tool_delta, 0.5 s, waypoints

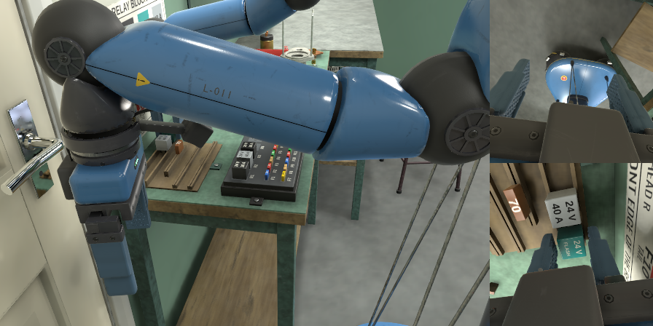R -197 445 912, 0 100 0, -98 0 21, 39. L -140 315 360, 0 100 0, -5 0 100, 94. Base. Camera 1303, -2 51 86, 100 4 0

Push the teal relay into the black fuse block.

R500500494500500500462 L500500500 B500500500
